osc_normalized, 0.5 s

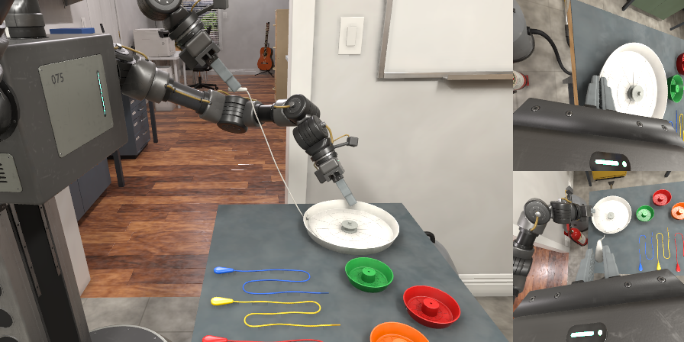R 436 58 345, 60 19 -78, 30 -95 0, 16. L 719 178 24, 54 -37 -76, -16 -93 34, 2. Camera 571 -697 476, -11 91 -39, 99 11 -1

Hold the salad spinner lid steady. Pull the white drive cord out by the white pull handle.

[0.023, -0.048, 0.680, -0.005, 0.013, 0.093, 0.82, 0.000, 0.000, 0.000, 0.000, 0.000, 0.000, 1.00]
